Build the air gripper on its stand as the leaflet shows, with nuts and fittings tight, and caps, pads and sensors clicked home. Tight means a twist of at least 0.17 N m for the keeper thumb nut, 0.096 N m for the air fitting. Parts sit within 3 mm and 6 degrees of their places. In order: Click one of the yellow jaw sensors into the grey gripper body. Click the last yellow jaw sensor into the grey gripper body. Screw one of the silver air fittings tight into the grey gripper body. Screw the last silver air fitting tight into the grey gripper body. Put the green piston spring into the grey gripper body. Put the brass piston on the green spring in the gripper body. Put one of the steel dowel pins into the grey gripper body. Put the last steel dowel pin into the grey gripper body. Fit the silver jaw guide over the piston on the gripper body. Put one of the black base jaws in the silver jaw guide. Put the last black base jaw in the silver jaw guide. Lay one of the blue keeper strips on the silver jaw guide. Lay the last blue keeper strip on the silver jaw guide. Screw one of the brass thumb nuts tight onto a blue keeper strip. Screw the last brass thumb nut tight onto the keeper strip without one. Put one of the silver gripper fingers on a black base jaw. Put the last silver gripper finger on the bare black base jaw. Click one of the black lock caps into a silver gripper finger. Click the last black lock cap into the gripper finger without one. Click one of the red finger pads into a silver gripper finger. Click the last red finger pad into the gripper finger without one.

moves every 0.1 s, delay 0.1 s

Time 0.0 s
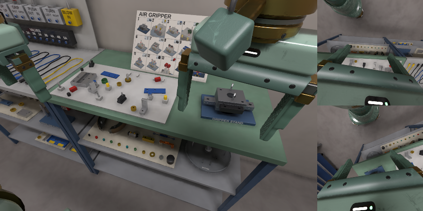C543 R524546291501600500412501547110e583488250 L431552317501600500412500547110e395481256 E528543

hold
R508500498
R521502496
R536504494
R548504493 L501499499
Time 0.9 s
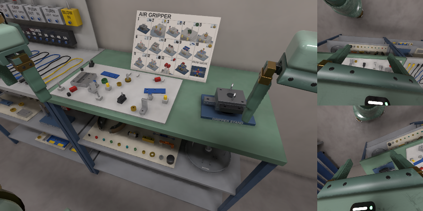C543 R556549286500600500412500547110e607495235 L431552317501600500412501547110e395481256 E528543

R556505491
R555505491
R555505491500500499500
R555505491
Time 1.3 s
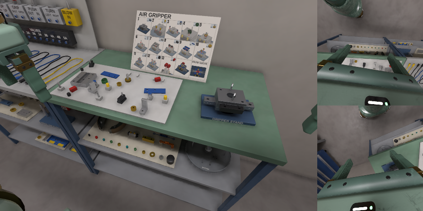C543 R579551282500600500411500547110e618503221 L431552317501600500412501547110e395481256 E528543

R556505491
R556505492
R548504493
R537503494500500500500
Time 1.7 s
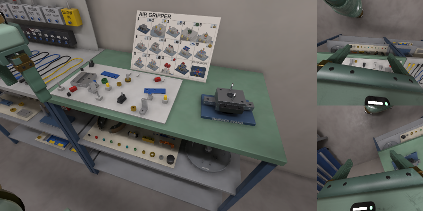C543 R602554278500600500411500547110e624511211 L431552317501600500412501547110e394481257 E528543

R523501496
R510500498
hold
hold
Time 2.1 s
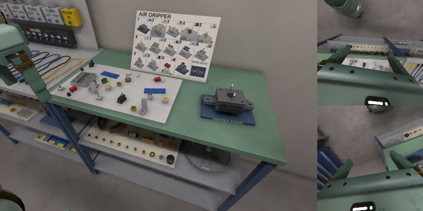C543 R608554277499600500411500547110e626512208 L431552317501600500412500547110e395481257 E528543

hold
hold
hold
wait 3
B502504502
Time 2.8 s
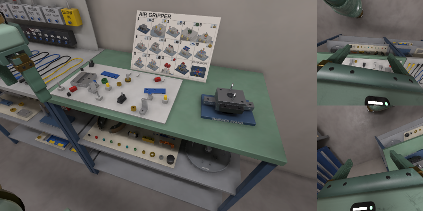C543 R608554277500600500412500547110e626512208 L431552317501600500412500547110e395481257 E528543

B505512504
B508520507
R497499502 B511527509
B514534512
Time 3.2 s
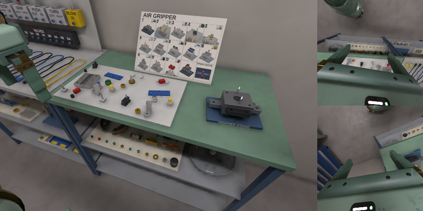C543 R608554277500600500412500547110e625512209 L431552317501600500412500547110e395481257 E528543

B517541514
B519547517
B522552519
B523556520
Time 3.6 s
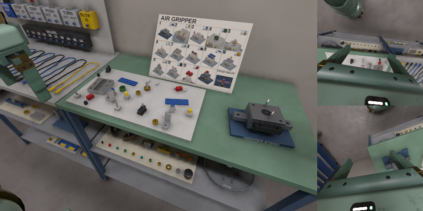C543 R608554277500600500411500547110e626512208 L431552317501600500412500547110e395481257 E528543

B525561521
B526564522
B527566523
B527567524
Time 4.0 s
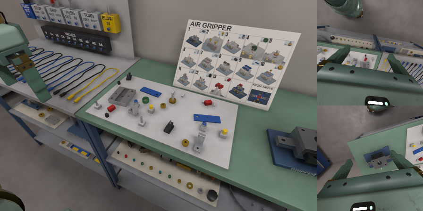C543 R608554277500600500412500547110e625512208 L431552317501600500412500547110e394481257 E528543

B526566523
B526565523
B525563522
B524559521
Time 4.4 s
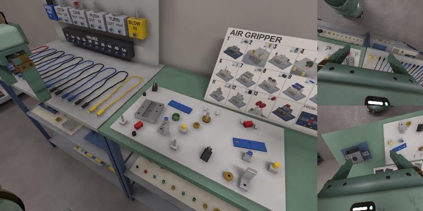C543 R608554277500600500412500547110e626512208 L431552317501600500412501547110e395481256 E528543

B523556520
B521551518
B519546516
B516539514
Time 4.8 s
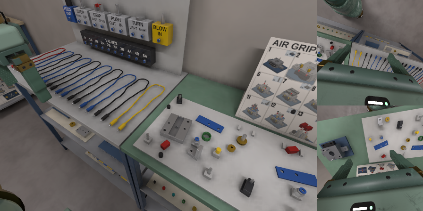C543 R608554277500600500412500547110e626512208 L431552317501600500412501547110e395481256 E528543

B513532511
B510525509
B507517506
B504509503
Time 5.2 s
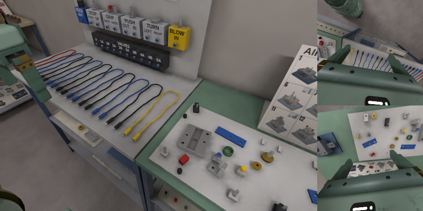C543 R608554277500600500412500547110e626512208 L431552317501600500412501547110e395481256 E528543

hold
hold
hold
hold
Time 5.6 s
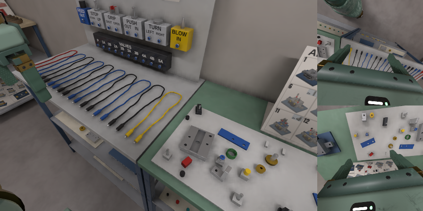C543 R608554277500600500412500547110e625512209 L431552317501600500412500547110e394481257 E528543

hold
hold
hold
E493501
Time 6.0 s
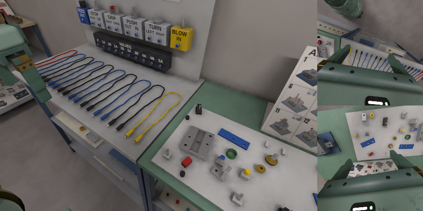C543 R608554277500600500412500547110e625512209 L431552317501600500412500547110e395481257 E528543

E471503
E439506
E405509
E379512
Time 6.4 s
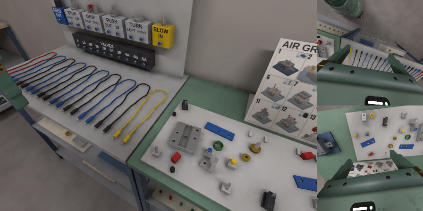C545 R591554305500600500402500521110e627512243 L410551296501600500402500521110e391480227 E512545

E364513
E364513
E378512
E405510
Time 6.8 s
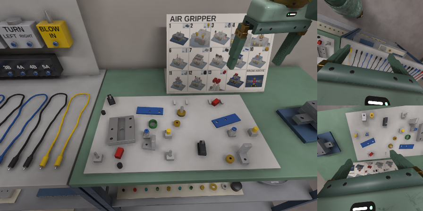C548 R544553340500600500404500471110e605511304 L390550245500600501404500471110e407479176 E483547

E441506
hold
hold
hold
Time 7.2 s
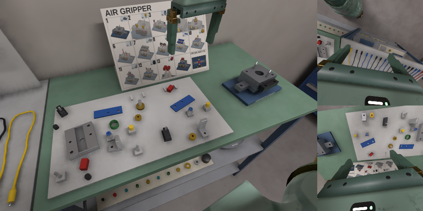C549 R521552347500600500412500452110e588510323 L389550223500600501412500453110e420479158 E472549

hold
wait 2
R506504499500501500460
R512511499500502500460
R519523499500503500460
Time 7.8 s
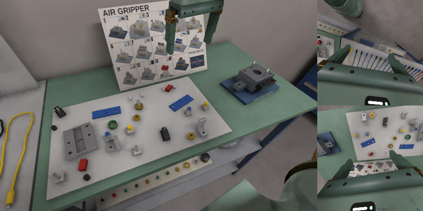C549 R522554347500600500412500453078e590512323 L389550222500600501412501452110e420479158 E471549

R524534499500504500460
R526540499500504500500
R527541498500504500500
R527541498500504500500
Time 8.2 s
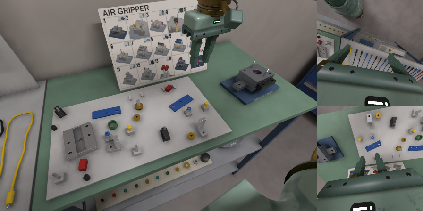C549 R532568346500600500409500458030e601523320 L389550222500600501412501452110e420479158 E471549

R526541498500504500500
R521539499500503500500
R516536499500502500500
R511532499500502500500
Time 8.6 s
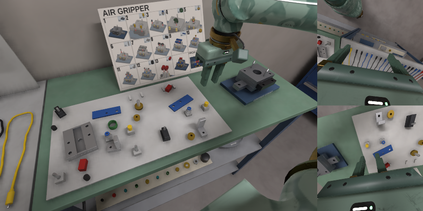C549 R542586345500600499407500462030e608532315 L389550222500600501412501452110e420479158 E471549

R507528500
R503523500
R501519500
R500511500
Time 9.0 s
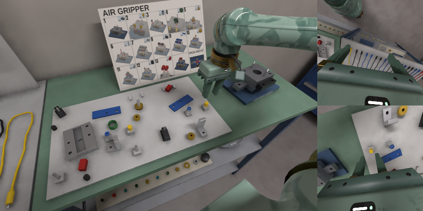C549 R545597345500600499407500464030e609535314 L389550222500600501412500452110e420479158 E471549

hold
R500500499
hold
hold
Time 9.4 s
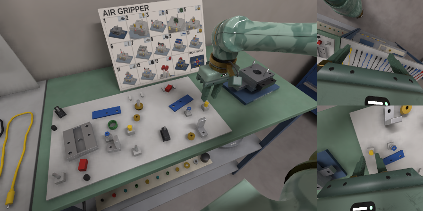C549 R545599345500600499407500464030e609535314 L389550222500600501412500452110e420479158 E471549

hold
R500508498
R499517497501501500500
R499518498
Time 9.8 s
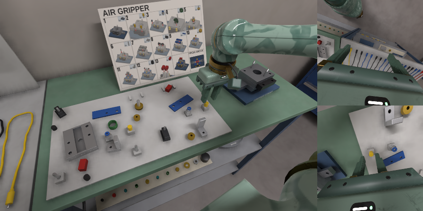C549 R544603344500600500407500464030e609536314 L389550222500600501412500452110e420479158 E471549

R500514499
R500508500
R500503500
hold
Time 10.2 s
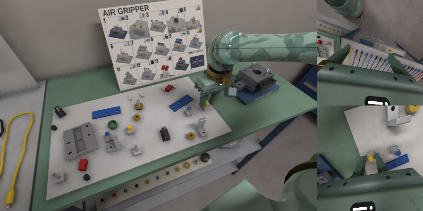C549 R544607344500600500407500464030e609537315 L389550222500600501412500452110e420479158 E471549

R500499499500500500470
hold
hold
hold
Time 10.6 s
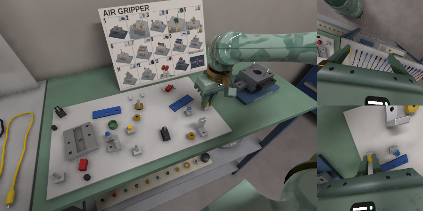C549 R544607344499600500407500464013e609537315 L389550222500600501412500452110e420479158 E471549

R501498501
R502489501
R505478501
R519474506500499499500
R534476510500498499500
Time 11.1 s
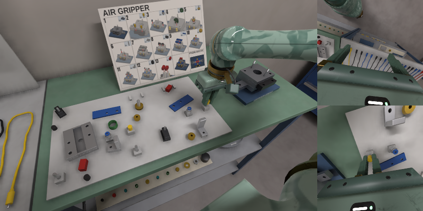C549 R546601345499600500407500464013e612536312 L389550222500600501412501452110e420479158 E471549

R542478513500497500500
R545479515500497500500
R546480515500497499500
R547480515500497499500
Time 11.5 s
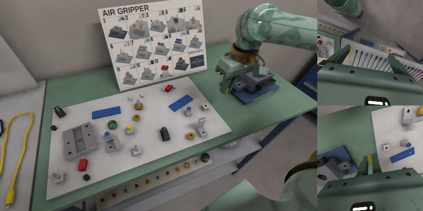C549 R563592350499600500408499460013e619538302 L389550222500600501412501452110e420479158 E471549

R547480515500497499500
R547480515500497500500
R546480515501497500500
R545482515501497499500
